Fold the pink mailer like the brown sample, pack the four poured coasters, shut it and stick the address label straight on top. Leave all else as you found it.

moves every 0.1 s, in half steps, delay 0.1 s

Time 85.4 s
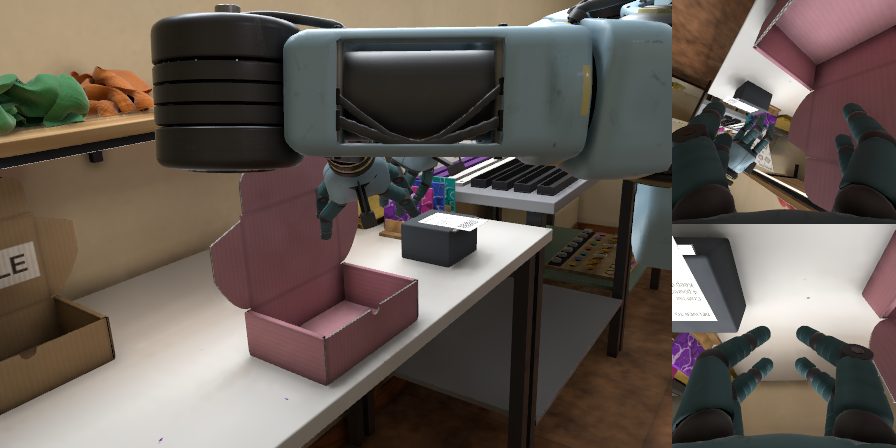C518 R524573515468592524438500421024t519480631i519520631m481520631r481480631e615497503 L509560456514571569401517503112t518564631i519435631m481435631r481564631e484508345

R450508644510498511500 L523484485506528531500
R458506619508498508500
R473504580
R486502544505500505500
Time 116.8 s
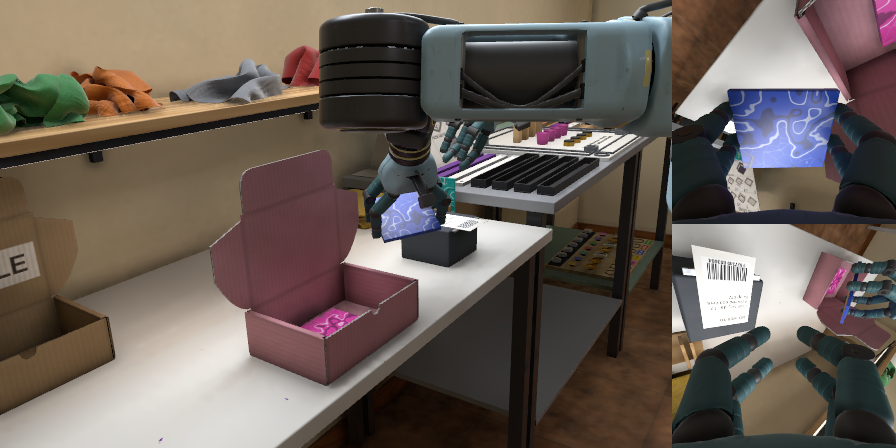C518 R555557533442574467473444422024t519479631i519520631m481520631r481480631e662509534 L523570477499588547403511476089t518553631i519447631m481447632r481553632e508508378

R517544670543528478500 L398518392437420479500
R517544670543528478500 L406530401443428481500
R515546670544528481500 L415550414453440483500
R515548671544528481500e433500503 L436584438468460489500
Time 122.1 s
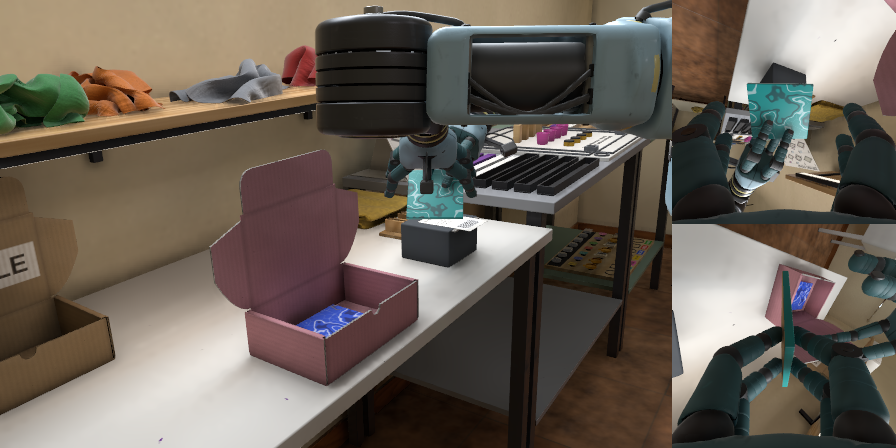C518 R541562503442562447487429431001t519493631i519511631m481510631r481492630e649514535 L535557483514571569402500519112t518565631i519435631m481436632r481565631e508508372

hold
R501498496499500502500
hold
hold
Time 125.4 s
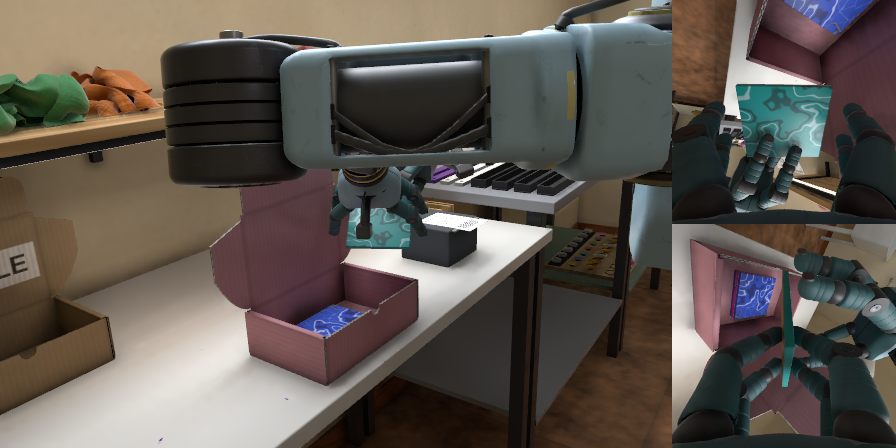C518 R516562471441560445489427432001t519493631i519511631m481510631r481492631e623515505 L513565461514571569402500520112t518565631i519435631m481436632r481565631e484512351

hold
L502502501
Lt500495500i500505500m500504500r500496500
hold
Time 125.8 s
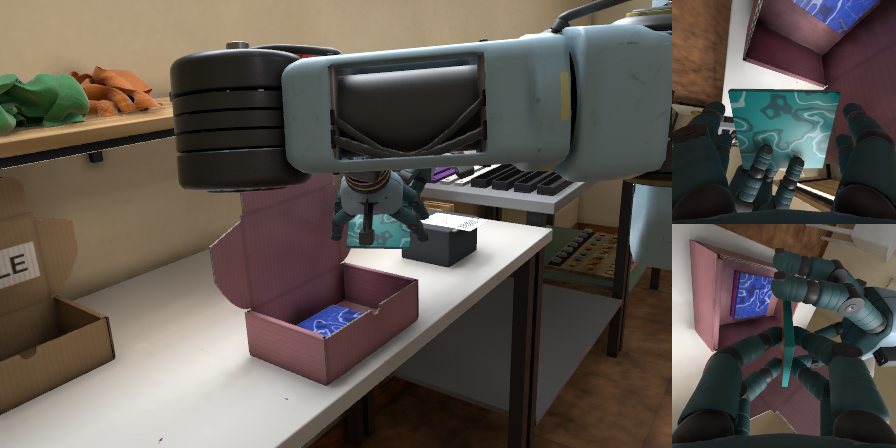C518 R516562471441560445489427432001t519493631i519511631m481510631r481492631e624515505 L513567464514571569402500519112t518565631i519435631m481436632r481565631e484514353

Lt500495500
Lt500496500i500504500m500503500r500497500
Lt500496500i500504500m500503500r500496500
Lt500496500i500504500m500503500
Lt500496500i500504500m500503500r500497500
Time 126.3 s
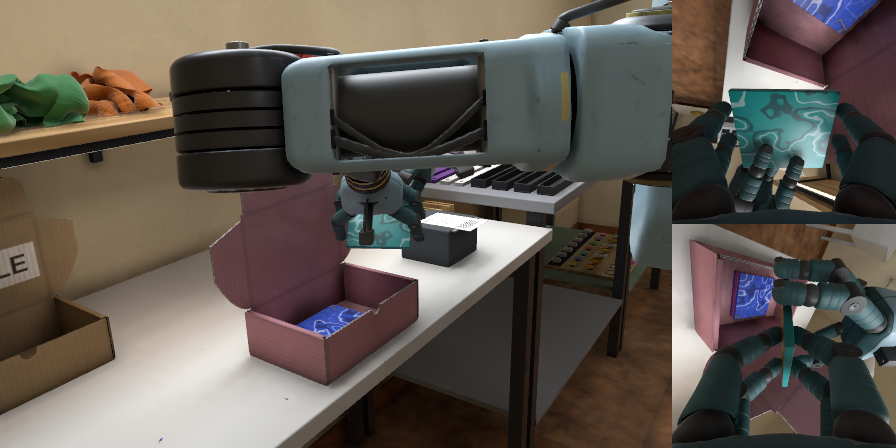C518 R516562471441560445489427432001t519493631i519511631m481510631r481492631e624515505 L513567463514571569402500519099t518557631i519442631m481441632r481560632e484514353

Lt500496500i500504500m500503500r500497500
Lt500501500i500504500m500503500r500497500
Li500499500m500503499r500497499
Lm500503499r500497499
Lt500499500i500501500m500499500r500501500
Lt500493501i500511501m500508502r500492502
Lt500488501i500520501m500517502r500483502
Lt500485501i500523501m500522502r500478502
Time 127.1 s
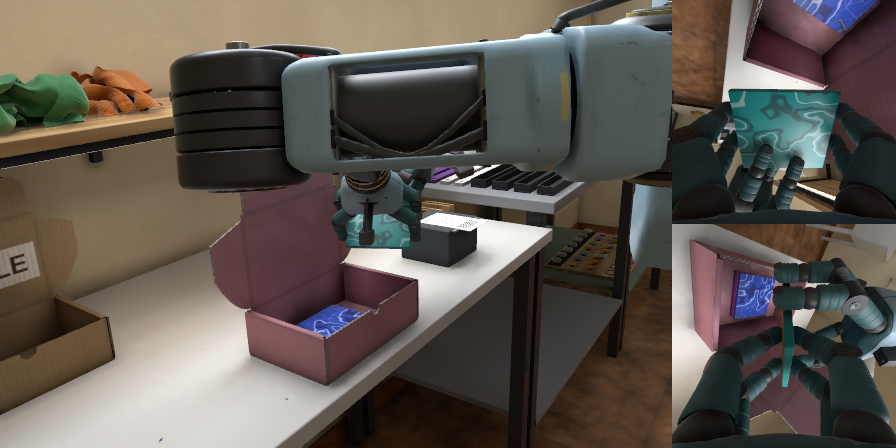C518 R516562471441560445489427432001t519493631i519511631m481510631r481492631e623515505 L513567463514571569402500519091t518554631i519447631m481446632r481554632e484514353

hold
Li500522501
hold
Li500523501
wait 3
R502498499t500507497i500489495m500491496r500509496
R504496499t500501500i500501500m500501500r500501500
R506494502t500498500i500502500m500502500r500498500
R511490507t500496500i500504500m500504500r500496500
R531468525t500488500i500510500m500510500r500489500 L501500498
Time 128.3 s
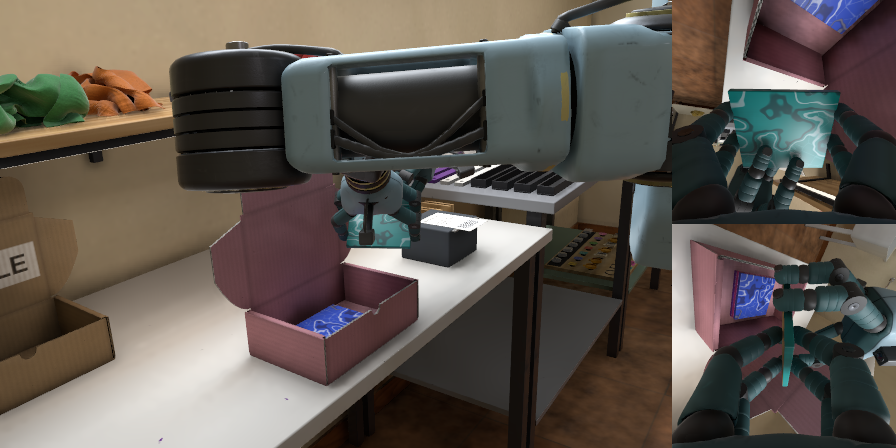C518 R516562471441560445489427432005t519492631i519513631m481512631r481491631e624515505 L513567463514571569402500519089t518553631i519447631m481447632r481553632e484514353

R549446548504496501500t500487500r500489500 L499500498498496499500
R547438564519478499500t500491500i500504500m500505500r500492500 L492504492483476493500
R533440573535456499500t500497500 L481508485464452486500
R516448574550438497500i500499500e444466500 L473512478449432482500e510470550
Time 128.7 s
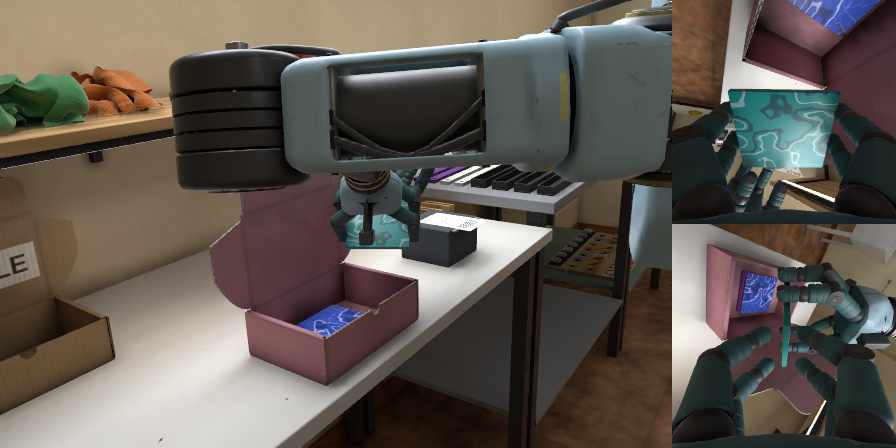C518 R522555477443561446491429430025t519480631i519521631m481520631r481481631e630514505 L513568463512572568401501516089t518553631i519447631m481447632r481553632e484514354

R503454573557430496500e422458498 L465514474441424480500e516466564
R490462561559426495500e403454491 L465514474439420480500
R475472547561426495500 L466514472439420480500
R454488525563426496500 L466512472439418480500
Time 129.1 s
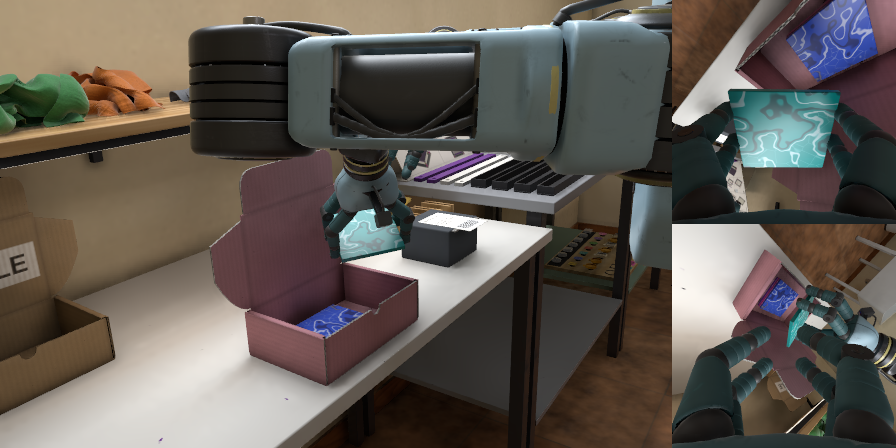C518 R524549489462577448517451414024t519480631i519520631m481520631r481480631e620508505 L507571460499589546403511476089t518553631i519447631m481447632r481553632e486509362

R436502508563426498500 L466516472440420478500
R420514496563426496500 L465528474445428479500
R414518488561428497500 L465548476455442484500
R421520485556436498500e386478439 L470578480470462490500e520536542
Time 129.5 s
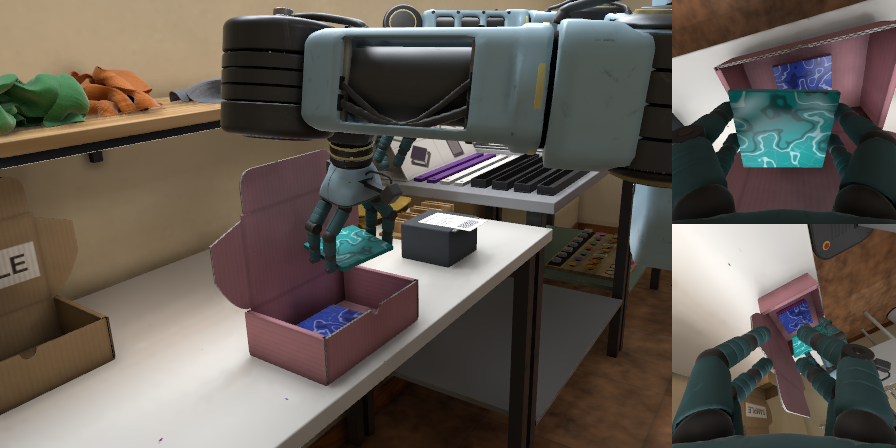C518 R516549493482592465551479417024t519480631i519520631m481520631r481480631e601503500 L501574455497599514424507435089t518553631i519447631m481447632r481553632e490508373

R436516485546446498500 L475604483e514546524
R459510489533464499500 L485608488
R479504492 L492598492
L497578495
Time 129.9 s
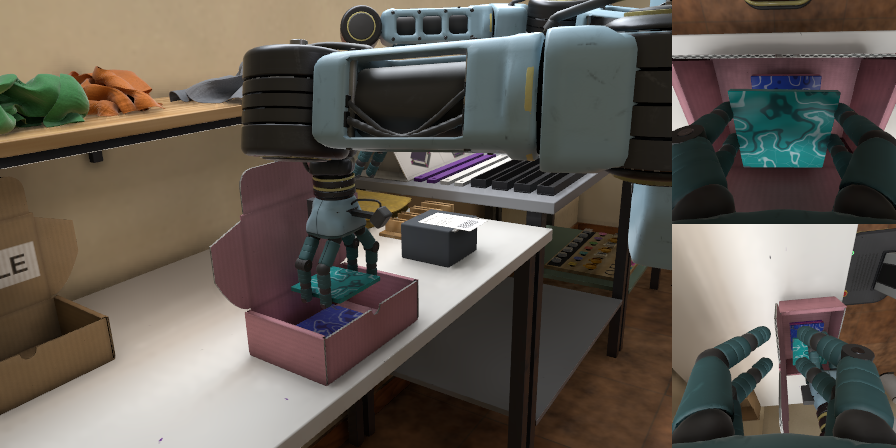C518 R505552492491599486575497434024t519480631i519520631m481520631r481480631e586500492 L497588452501600500436500423089t518553631i519447631m481447632r481553632e492515378

L501558498
L501536498
Lt500490501i500517501m500515501r500486501
Lt500497501i500506501m500505501r500495501
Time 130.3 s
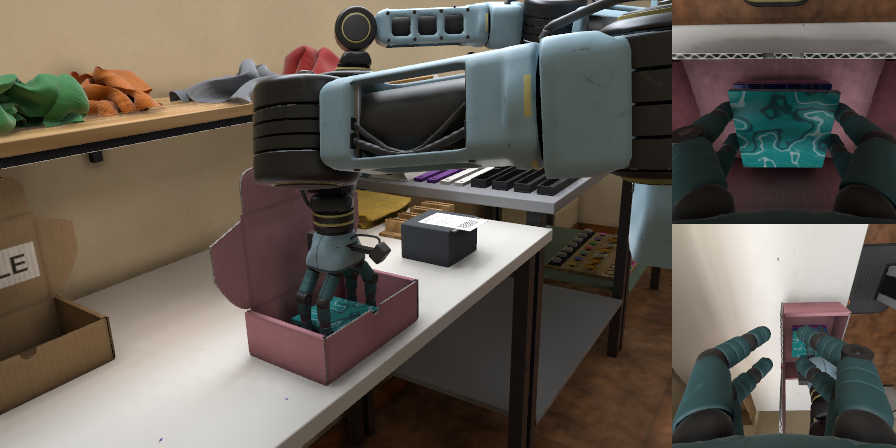C518 R504552492491599489577500436024t519480631i519520631m481520631r481480631e585500491 L496599452500600500436500423089t518553631i519447631m481447632r481553632e493520379

Lt500501500i500499500m500499500r500501500
Lt500503500i500497500m500497500r500503500
Lt500505500i500495500m500495500r500505500
Lt500511500i500489500m500489500r500511500
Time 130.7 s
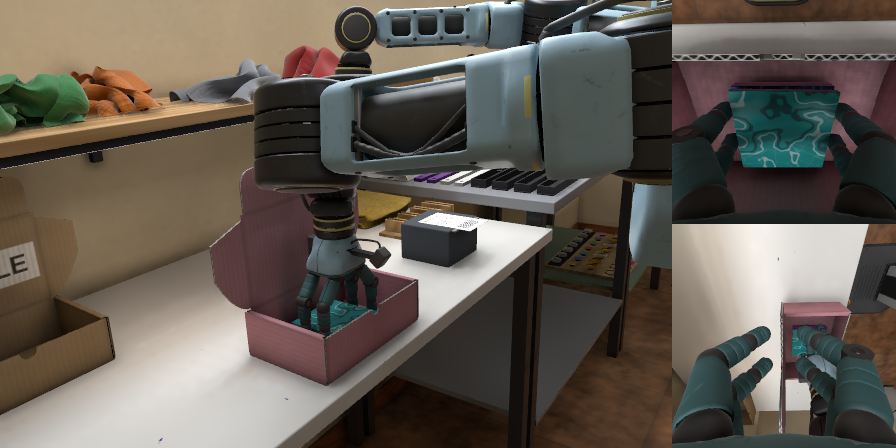C518 R504552492491599489577500436024t519480631i519520631m481520631r481480631e585500491 L496600452500600500436500423095t518555631i519444631m481444632r481555632e493521379

Lt500509500i500491500m500492500r500508500
L502498499t500505500
Li500499500r500501499
Lr500501499
hold
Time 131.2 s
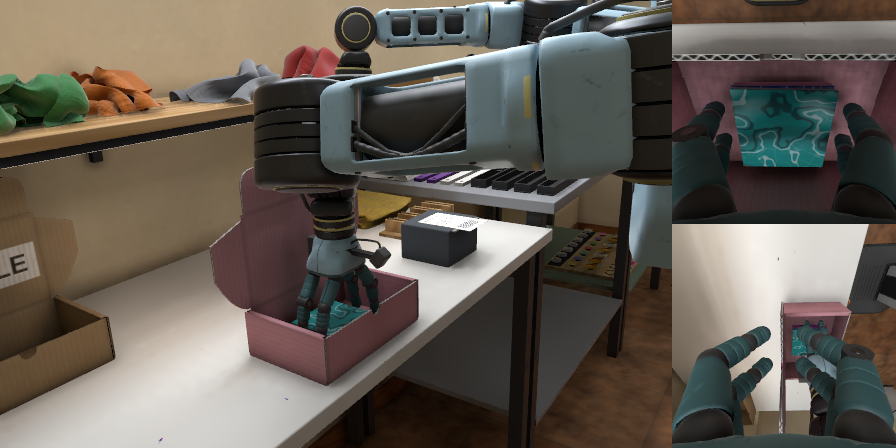C518 R503552492491599489577500436024t519480631i519520631m481520631r481480631e585500491 L496600452500600500436500423112t518565631i519435631m481435632r481564631e494521379

hold
L501470498
L501440496t501495500i500506500m500505499r500494500
L498416491500498500500t501489500i500512500m500511499r500488500
L494406484t500489500r500488500e485450479
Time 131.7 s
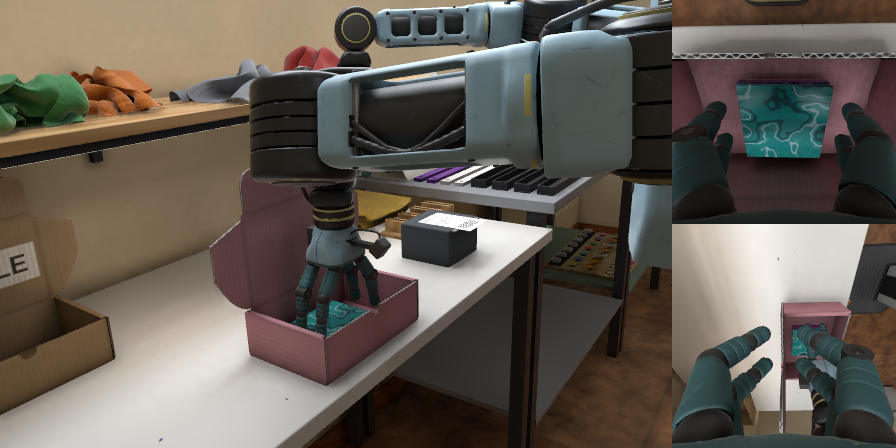C518 R503552492491599489577500436024t519480631i519520631m481520631r481480631e585500491 L496595452500600500436500423107t519562632i519438631m481438632r481562631e493519378

L489404479t500489500i500511500m500511500r500489500
L484406473500502500500t500490500i500511500m500512500r500489500
L481412470500516500500t500490500i500511500m500512500r500488500
L476420467502534501500t500490500i500511500m500512500r500489500
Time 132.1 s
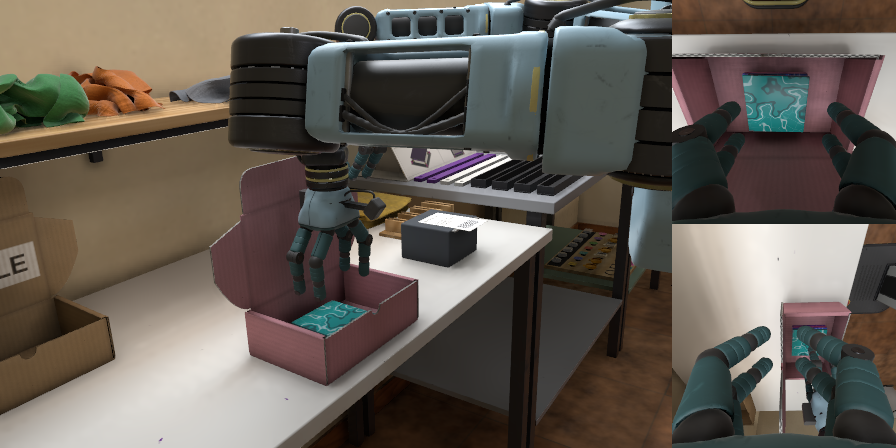C518 R504552492491599489577500436024t519480631i519520631m481520631r481480631e585500491 L495580449500600501436500423080t519548632i519452632m481452631r481548631e490511374

L468428463504550501500t500490500i500511500m500512500r500489500
L465434460506560500500t500489500i500511500m500512500r500488500
L461438459506564500500t500489500i500511500m500512500r500488500e485474446
L461438459506566502500t500488500i500512500m500512500r500488500
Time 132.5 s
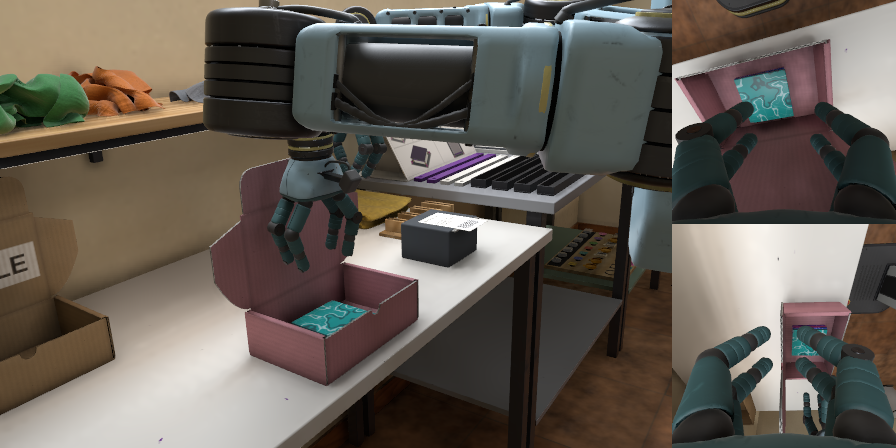C518 R503552492491599489577500436024t519480631i519520631m481520631r481480631e585500491 L489569443500600503418502442055t519535632i519464632m481465631r481535631e487506366

L459440458506568502500t500487500i500512500m500512500r500488500
L461440459506568502500t500498499i500503499m500503499r500497499
L461440459506568502500t500493498i500510498m500510498r500490498
L459442458506568502500t500497499i500503499m500503499r500497499
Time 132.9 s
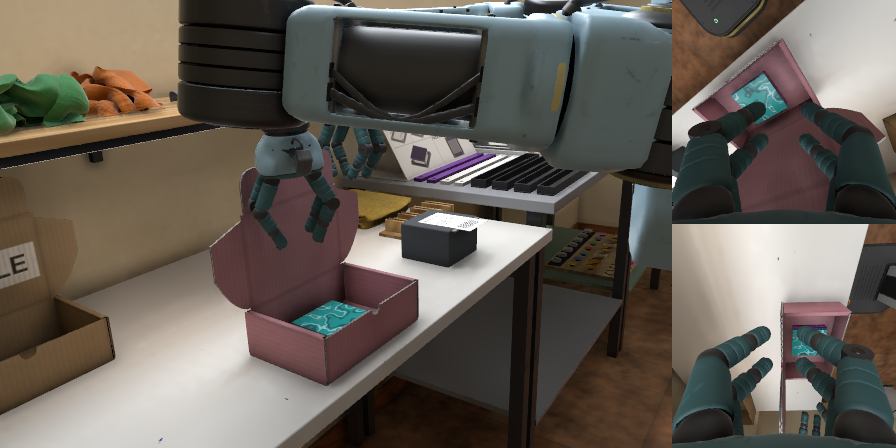C518 R503552491491599489577500436024t519480631i519520631m481520631r481480631e585500491 L483559437501600507403503476034t519525631i519474631m481475631r481525631e485503358

L457448466506568502500t500491499i500511498m500510498r500490498
L453458475506568502500t500498501i500502501m500501501r500499501
L444474492506568502500t500498499i500506499m500505499r500495499
L438488508506566502500t500502501i500498501m500498501r500502501e503504521
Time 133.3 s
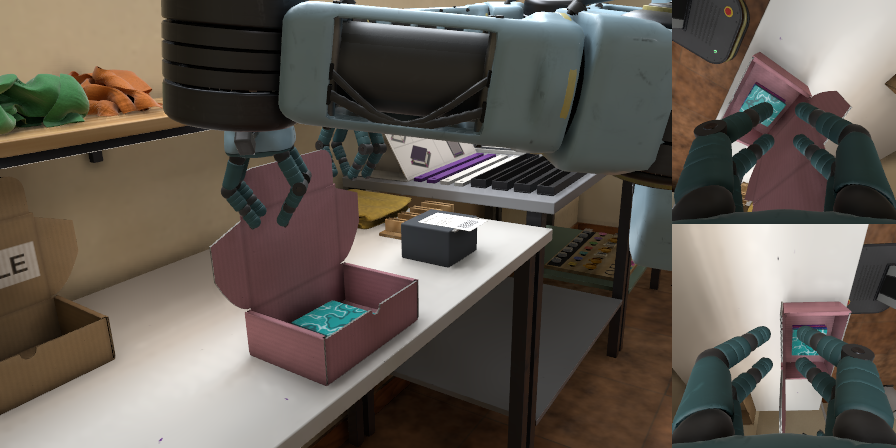C518 R503552491491599490577500436024t519480631i519520631m481520631r481480631e585500491 L476551432504599509401503513021t519518631i519482630m481482630r481518630e484502351

L433500519506566502500m500498501e505502543
L431506525506566502500
L438508525506560502500
L449508522506550502500
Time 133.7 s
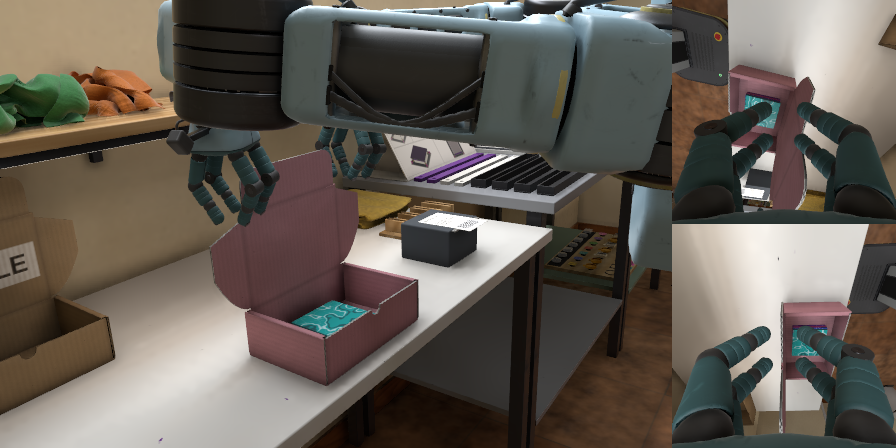C518 R503552491491599490577500436024t519480631i519520631m481520631r481480631e585500491 L465551435508599510412502548023t519520631i519481631m481480631r481519631e485502356

R502498499 L467506514505532503500
L484502506503518503500
L496500501
hold
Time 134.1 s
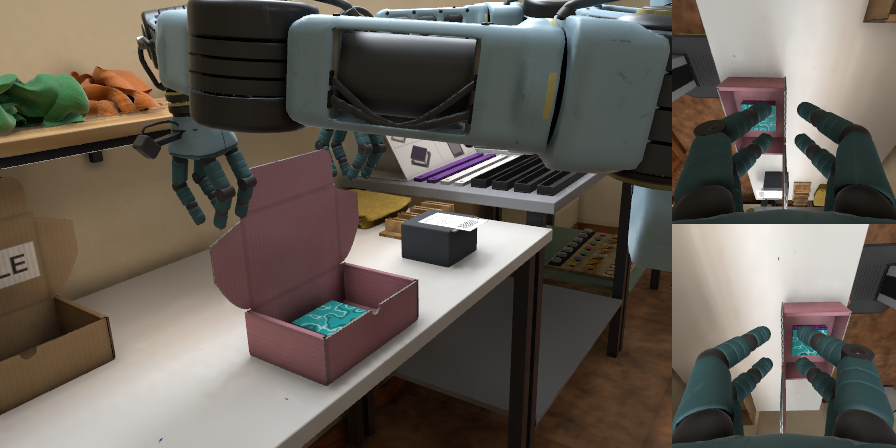C518 R503552492491599490577500436024t519480631i519520631m481520631r481480631e585500491 L459552438509599511422500563024t519520631i519480631m481480631r481519631e486504361

hold
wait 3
R501520496t500505500i500495500m500495500r500505500 L504520501t500498500i500502500m500502500r500499500
R499542496498498499500 L506542502498500499500t500494498i500507498m500508498r500493498
R498560493t500501500i500498500m500498500r500502500 L507558504t500498500i500502500m500502500r500499500
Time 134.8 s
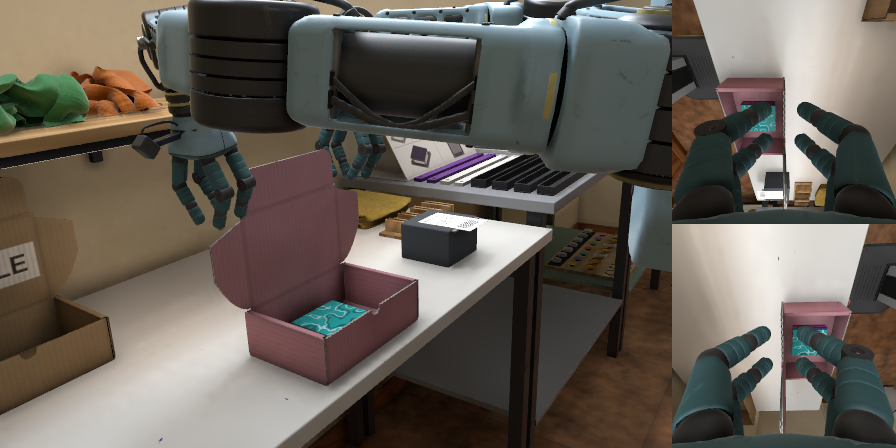C518 R503552491491599490577500436023t519481631i519520631m481519631r481480631e585500491 L459553438509599511423500563023t519520631i519480631m481480631r481519631e486504362

R497562495t500504499i500492498m500493498r500507498 L509562504499500498500t500495498i500507498m500507498r500493498
R497548495t500505500i500495500m500495500r500505500 L508548502t500497501i500503501m500503501r500498501
R501530496t500505500 L506530502
R501518496500500500500t500504501i500497501m500497501r500503501 L506516500t500497501i500502501m500502501r500498501
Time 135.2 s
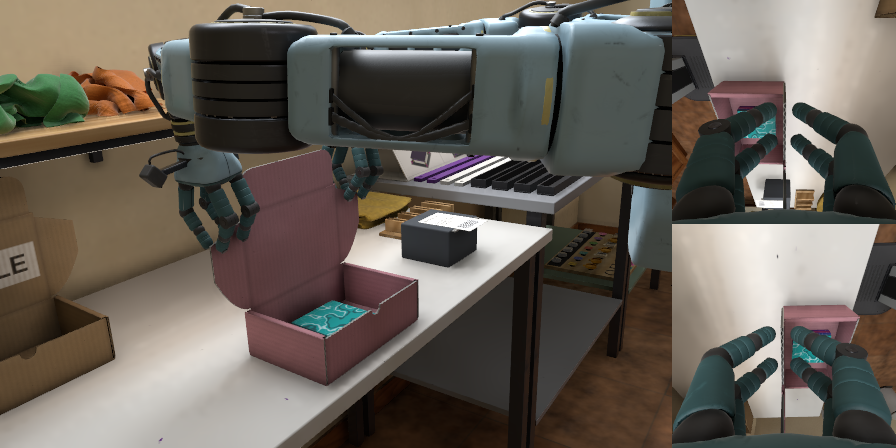C518 R502562491492599488578499437011t519486631i519513630m481513630r481487630e584505491 L460562439510599510423501563012t519515630i519486630m481486630r481514630e486508362

R503510495500502500500t500505500i500496500m500496500r500504500 L504510499500496500500t500495500i500504500m500504500r500497500
R506506493500518500500t500505500i500495500m500495500r500505500 L509506496500480500500t500495500i500505500m500505500r500496500
R511502490500540500500t500506500i500495500m500495500r500505500e513488507 L512502493499458502500t500495500m500505500r500496500
R517500484500566500500t500501500i500495500m500498500r500505500 L520500489499434502500t500495500i500504500m500505500r500496500e494492469
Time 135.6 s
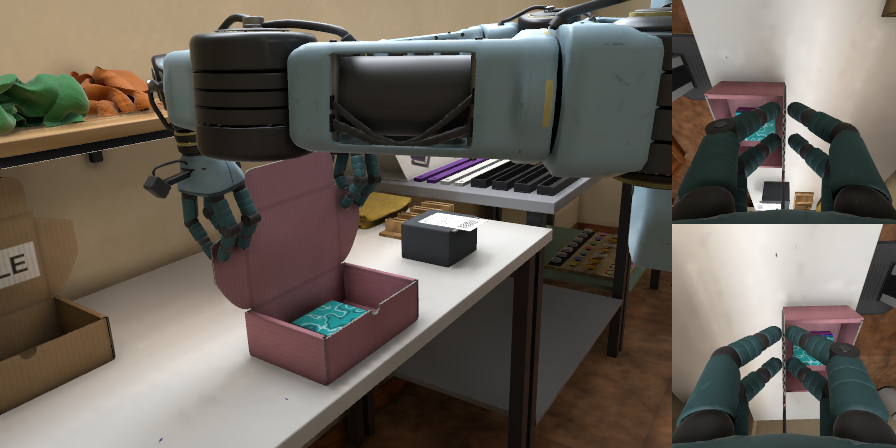C518 R502564490492599489576499435001t519491631i519509631m481509631r481491631e584506491 L460564439510599510421502561004t519510631i519490631m481490631r481512631e486510362

R518500478500588500500t500503498i500497498m500496498r500503498 L526498486499414502500t500500499i500504500m500499500r500496500e492490467
R518500472500602500500t500507496i500491495m500489495r500508496 L532498490500400500500t500501499i500504500m500500499r500496500e496484470
R514500469500610500500t500512494i500487493m500484492r500513493 L533500494500390500500t500500499i500499500m500500499r500496500e497486481
R509498467500612500500t500513494i500487493m500482491 L535500499500386500500t500494498i500503499m500506498r500498499
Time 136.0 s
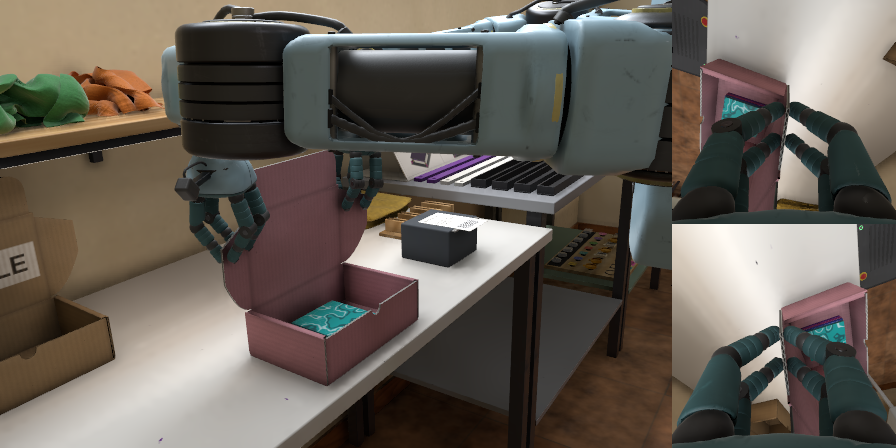C518 R505564488488599493544499410000t519491631i519506631m481509631r481494630e588502493 L463564437504599513403500524001t519511632i519494631m481489632r481507631e485508357

R503498466500614500500 L538498506500386500500t500489497i500508496m500512496r500493497
R497498464500612500500m500484492 L537498510500388500500t500486494i500514492m500517492r500488493
R493498463500610500500t500511495r500513493 L535498516502390501500i500515492m500517492r500486492
R488498466500600500500e468484473 L530498518502400501500m500515493r500485492
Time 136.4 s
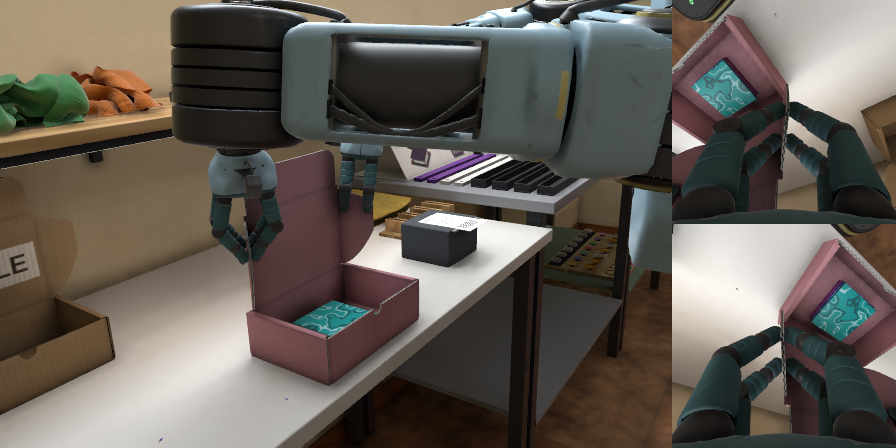C518 R505564483487599502484500401000t519492631i519506630m481507631r481493630e588499493 L468564437495599512407500464000t519509631i519495630m481492631r481507631e484506355

R490498468501586502500e468482473 L528498518503414503500
R499502471507562512500 L529502508510438511500m500513494r500485492
R514508469516536525500m500488494r500516493 L535508495519464522500
R530516466526516536500 L541516480529484532500
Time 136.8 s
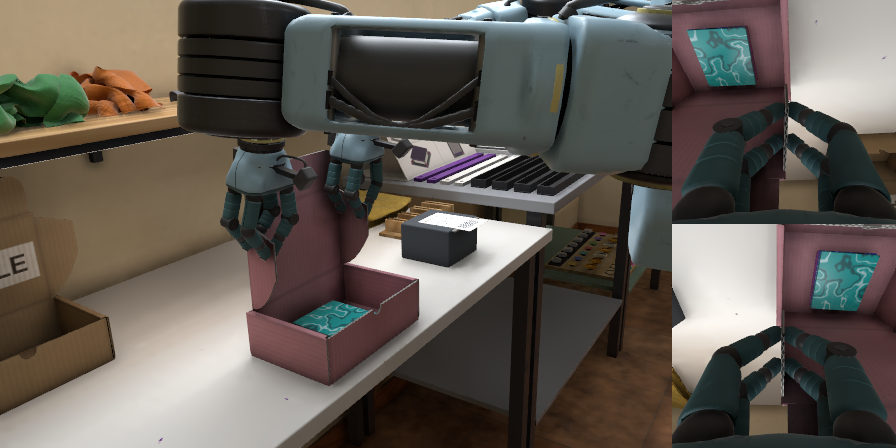C518 R504565479488599510439500421000t519492631i519506630m481505630r481491631e585496490 L472565439488599510435499424000t519509631i519495630m481494630r481508631e485505358

R539524463532506544500 L547524471535494540500e491502431
R544532460537500549500 L548532467540500546500e493510432
R544540460540498552500 L548540467543502551500e496518445
R541546461540498552500 L547546469543502551500
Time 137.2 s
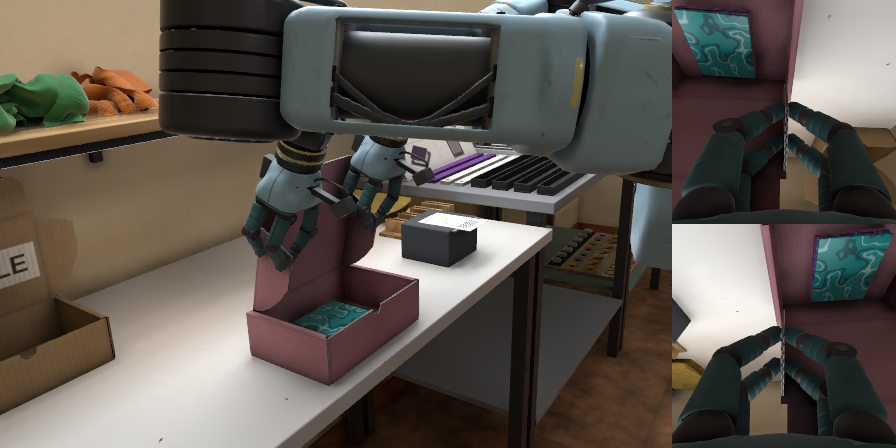C518 R509568474469591528432500426000t519492631i519506630m481506630r481492631e590492492 L477568436467591524442500419000t519508631i519495630m481494631r481508630e484504348

R536548464539498550500 L543548472543502549500
R531546469535496547500 L537546479538504543500
R524540473529496541500 L529540483533504538500t499492497i500511495m500509496r500488495
R514526479520496528500 L520528487520508528500t500497499i500504498m500503499r500496498
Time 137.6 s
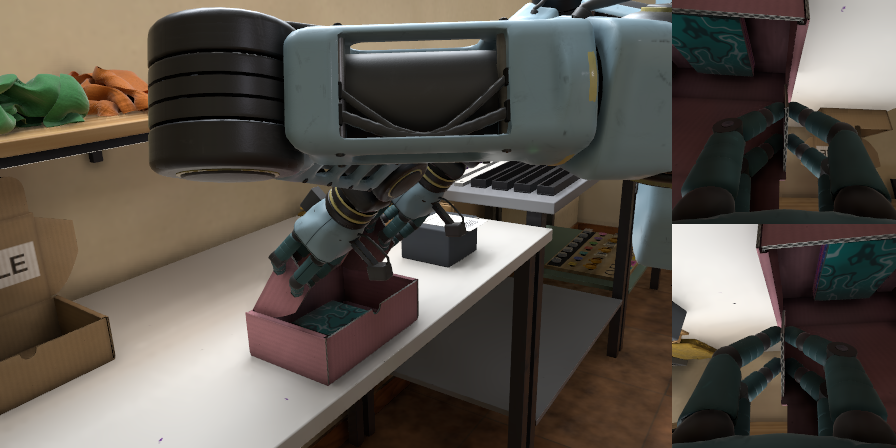C518 R515574470447572546433498426000t519492631i519506630m481506630r481492631e588494491 L483574431444572542441502419000t519509631i519495630m481494631r481508630e483510342

L511516489508510519500t500501500i500499500m500499500r500501500
R503504490504498507500 Lt500503500i500497500m500497500r500503500
L503500495t500505500i500495500m500494500r500504500
Ri500487494r500516492 L503498495t500508499i500489500m500490500r500507499
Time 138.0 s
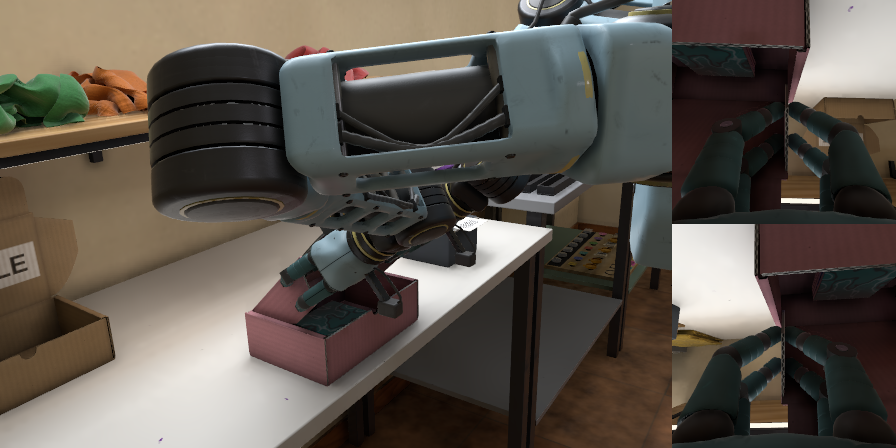C518 R516578468439561551434496425000t519492631i519506630m481506630r481492631e584498490 L485578429438561550438501422001t519511631i519493630m481493631r481511631e483515341

L505494495498502501500t500508499r500507499
L516484486491500494500t500506499
L529470475484500483500t500501500r500502500
L541462463475500471500t500498501r500499501
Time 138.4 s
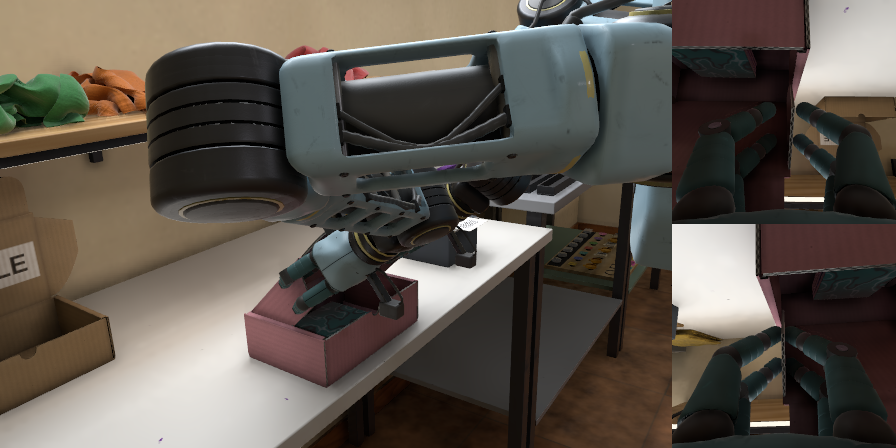C518 R516578467438560550434496425000t519492631i519506630m481507631r481493631e584498490 L486577428439561550437500422020t519520630i519484631m481484631r481518630e483514341

L543462454469500461500e504452468
L518468441467500460500m500499500
L487476430470500463500i500500501
L458482425475500469500
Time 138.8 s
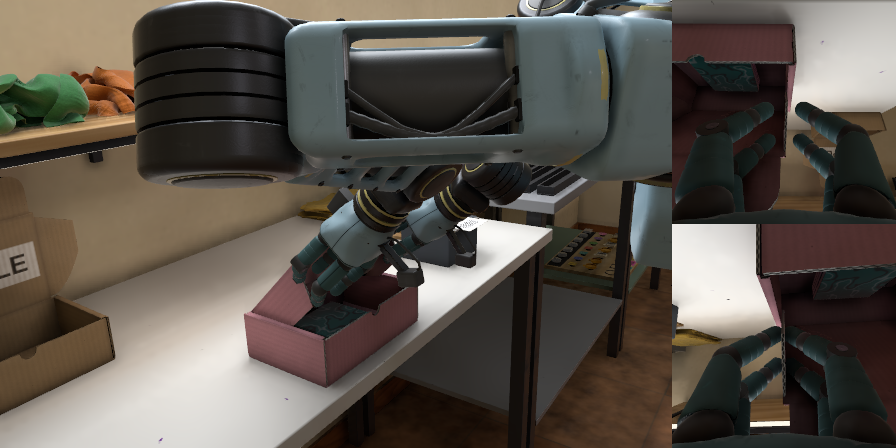C518 R516578467438560550435496425000t519492631i519506630m481507631r481493631e584498490 L492572421451578539437500422019t519518631i519482631m481483631r481518631e484508335

Rm500486493 L445484427483498471500t500502500i500498501m500497501r500503500
L461478452503490455500i500498500
L488468482524478434500
L512458503538470419500m500499500
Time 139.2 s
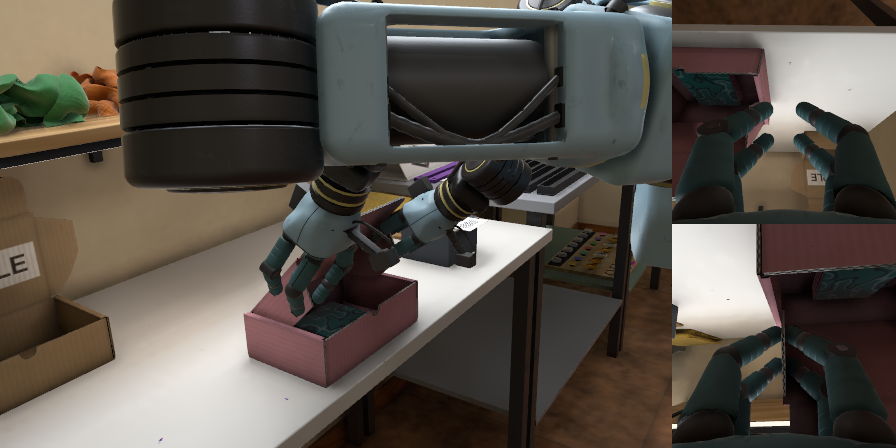C518 R516578467438560550435496424000t519492631i519506630m481507631r481493631e584498490 L485569410466589531438504421022t519519631i519481631m481481631r481519631e488506320

L523454514546464411500i500499500
L526452517549462408500
L528452518552460406500
L528454518552460406500
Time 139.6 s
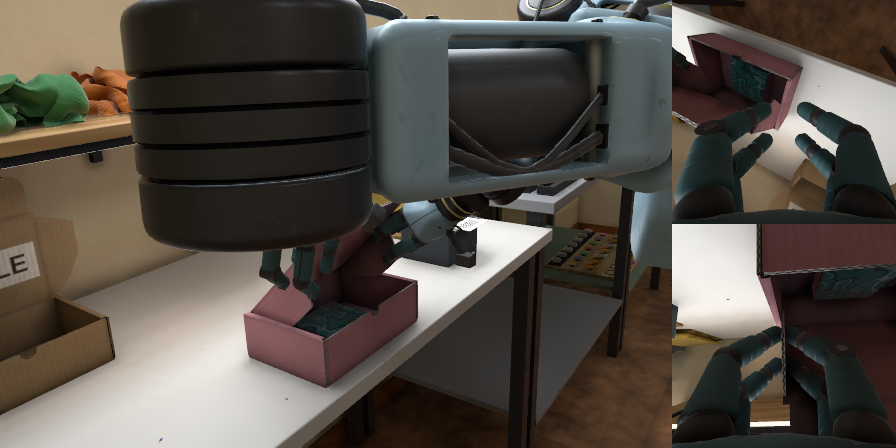C518 R516578467438560550435496424000t519492631i519506630m481507631r481493631e584498490 L488563412501588547464544418023t519520631i519480631m481480631r481520631e493509309

L528456518552462406500
L530458518552462406500
L528460518549462408500
L526464517544464419500
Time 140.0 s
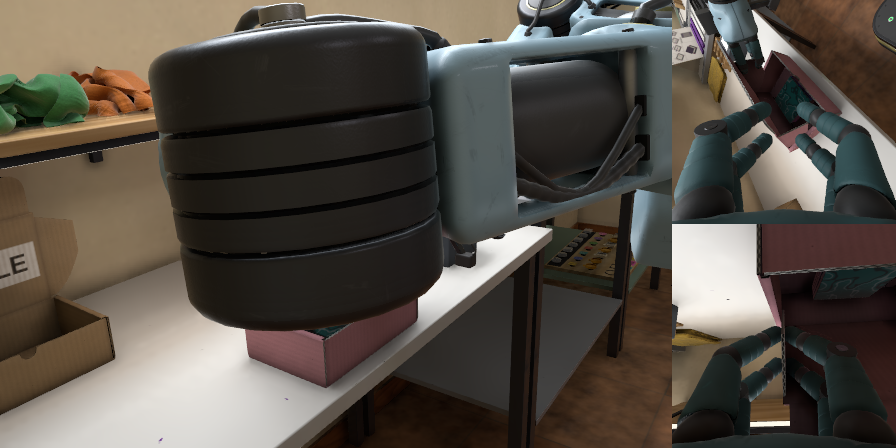C518 R516578467438560550435496424000t519492631i519506630m481507631r481493631e584498490 L494556415528563572511572432024t519520631i519480631m481480631r481520631e498512302

L521470514537470431500
L514482508524480455500
L509492504513490474500
hold
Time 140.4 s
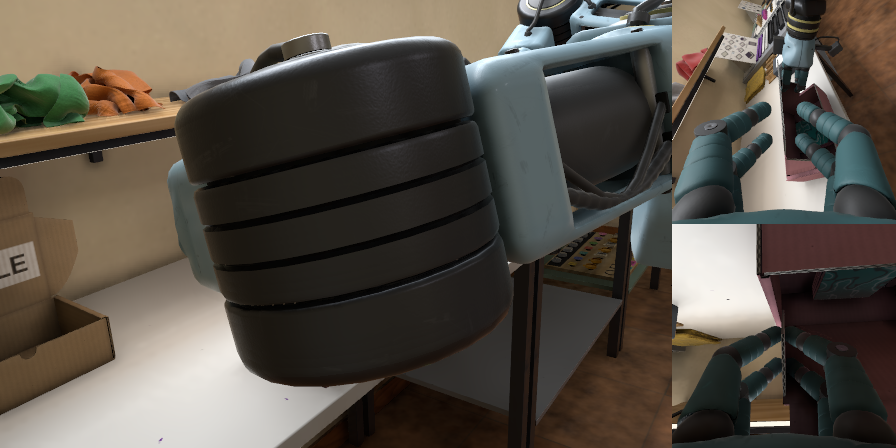C518 R516578467438560550435496425000t519492631i519506630m481507631r481493631e584498490 L497550418534534588551572453024t519520631i519480631m481480631r481520631e501514298

hold
hold
hold
Rt500514494i500484492m500482490r500520489 L515508529
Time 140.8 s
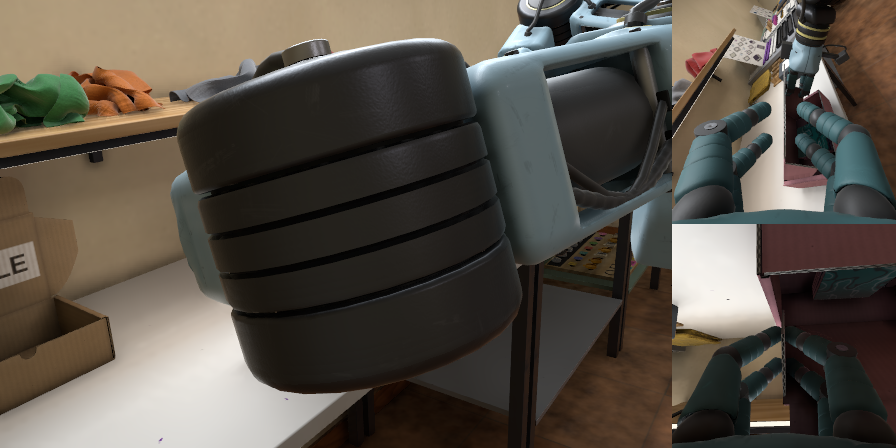C518 R516578467438560550435496425000t519492631i519506630m481507631r481493631e584498490 L498550418534530589555571455024t519520631i519480631m481480631r481520631e501514298

Rt500522487i500472482m500470480r500531478 L526518559
Rt500527483i500465474m500464472r500537470 L534528581
Ri500465473m500463471r500537470 L538532593
Rt500526483 L541532596
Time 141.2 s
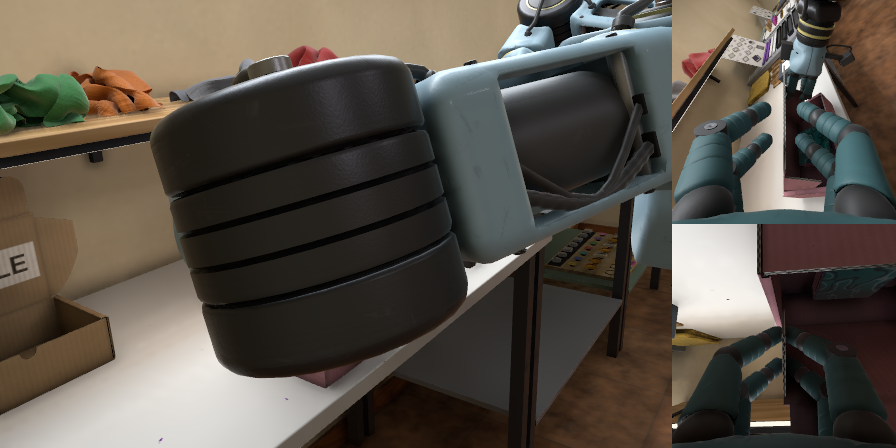C518 R516578467438560550435496425000t519494630i519506630m481507630r481494630e584498490 L500552425534530589555571455024t519520631i519480631m481480631r481520631e496516303

L541530594500498500500e459538586
Ri500465473 L538528582e467534578
Rt500520488i500472481m500470479r500529479 L531522570t500494500i500505500m500506500r500494500e476534566
R504500501504496499500t500507497i500490495m500489495r500511495 L521514547e486524546
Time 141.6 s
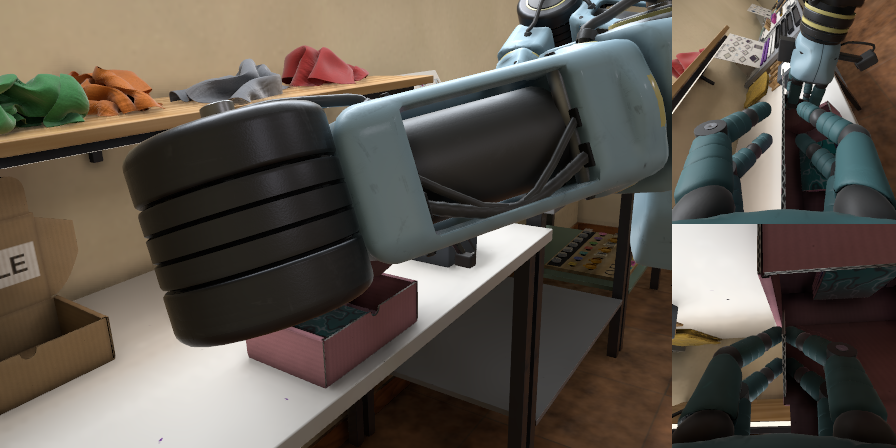C518 R516578467438560550435496424000t519494630i519506630m481506630r481494630e584498490 L506557439534530589555571455024t519520631i519480631m481480631r481520631e489521317

R506500502507492496500t500499500i500501500m500501500r500499500 L514508526t500494500i500505500r500494500e493518525
R507498498t500497500i500503500m500503500r500497500 L509504515t500494500i500506500m500506500r500494500e498516514
R507498498t500495500i500505500m500505500r500496500 Lt500494500i500505500m500506500r500494500
R507498498t500491500i500510500m500510500r500491500 L505500505t500494500i500505500m500506500r500494500
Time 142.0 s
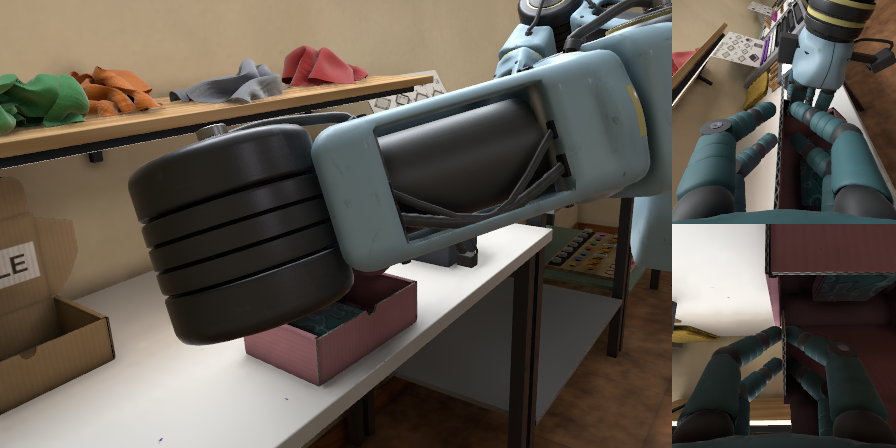C518 R516578467438560550437499423001t519491631i519508631m481508631r481491631e584498490 L508559445533530589555571456011t519513631i519485631m481486631r481514631e488523322

R508494494499500498500t500491500i500508500r500491500 L503500503t500494500i500506500m500500499r500494500
R520482487492500490500t500495500m500506500r500494500 L505500503t500495500i500501500r500494500
R533470476484500481500e525462507 L505502503t500497498i500506497m500508497r500495497
R547464469475500471500 L505500503t500488493i500521489m500524489r500481489
